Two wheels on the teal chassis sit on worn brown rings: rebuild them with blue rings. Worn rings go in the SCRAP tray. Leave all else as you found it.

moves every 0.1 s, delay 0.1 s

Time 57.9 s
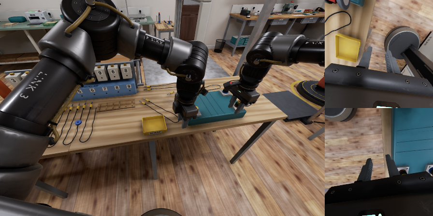C544 R587609360500600500470500596034e608521304 L523609339500600500527500404035e466517330

hold
R500500501 B501500499
B509500496
B523500490
B538499483
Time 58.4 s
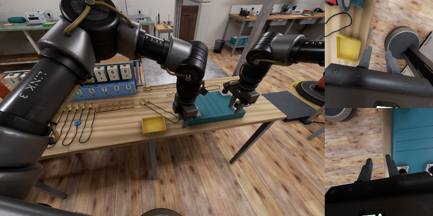C544 R588608360500600501470500596034e609521306 L523609340501600501526501404035e466517332

B549499478
L502503505499500501500 B556499477
R501501501 L501501501 B558499477
B553499477
B545499480
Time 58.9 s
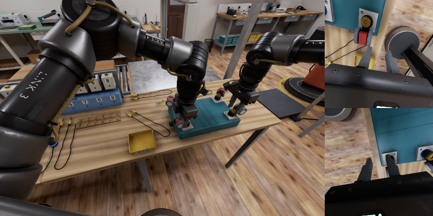C544 R587610359500600500470500596034e608521303 L523609339500600500527500404035e466516329

B532499486
L499499498 B516500493
hold
hold
hold
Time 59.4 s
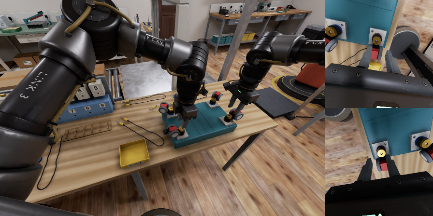C544 R587609360500600500470500596034e608521304 L523609339500600500526500404035e466517330

hold
hold
hold
hold
hold
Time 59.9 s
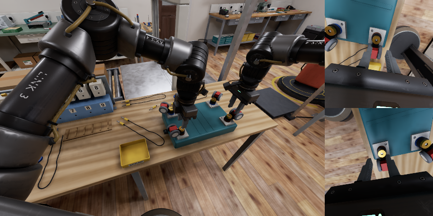C544 R587609360500600500470500596034e608521304 L523609339500600500526500404035e466516330

hold
hold
R500497501500518500500 L501501502
R500494501500537500500
R501492500500547500500 L501500502
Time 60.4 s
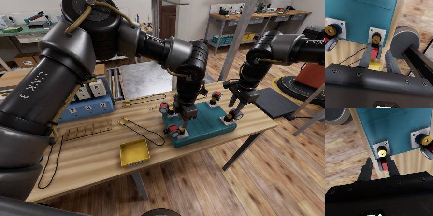C544 R587608360500600500493500600034e609522304 L523610340500600500526500404035e466517330

R501494501500548500500e500500500 L501500503
R501495502500548500500e498498500 L502501504
R502496503500549500500e496495500 L502501504
R502498503500548500500e498499501 L502501504
R502499503500548500500e498501502 L502501504
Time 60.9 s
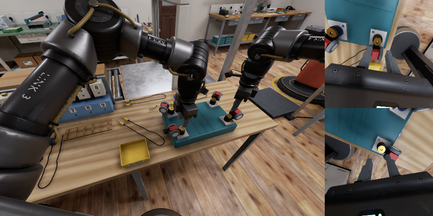C544 R588606361500600500569500573034e608521304 L524610341500600500526500404035e467517330

R501502503500548500500e498503502 L502502503
R502503503500548500500 L502502503
R501504503500548500500e499502501 L501502502
R501504502500548500500e499503502 L501502502
R500504501500548500500e499501501 L500503501
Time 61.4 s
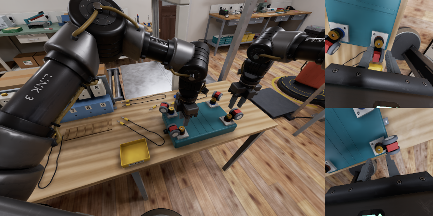C544 R589607362500600500600500499034e607523305 L525611343500600500526500404035e468518330

R500504501500548500500e501505501 L500504500
R501504501500548500500e501504501 L500504500
R501505501500548500500e501504501 L500503500
R501506500500548500500e502505501 L500502500
R500507500500547500500e501505501 L500503500
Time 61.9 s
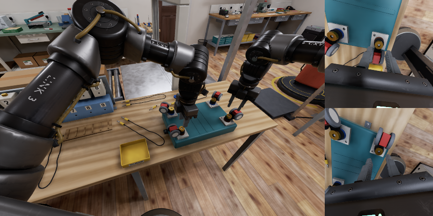C544 R589610363500600500567500425034e608525306 L525613343500600500526500404035e468519330

R500509500500539500500e501506501 L500503500
R500511500500528500500e501508502 L500502500
R500509500500516500500 L499501500
hold
hold
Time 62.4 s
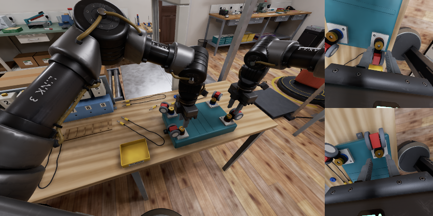C544 R589614363500600500529500404034e608528306 L525614343500600500526500404035e468520330

hold
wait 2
R500510500 L499510499500498499500
R501520499 L498519498500496499500
R501526499 L498526499
R501524500 L500524500
